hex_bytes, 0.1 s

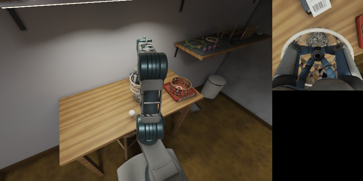R 38 523 615, 0 100 0, 71 0 -71, 35, tips 0 -27 156, 27 0 156, 0 27 156, -27 0 156. Base. Head -18 45. Camera 699, 0 71 71, 100 0 0

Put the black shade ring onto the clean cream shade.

800800800800800800DF7800800800800800800800800800800800800800800800800800
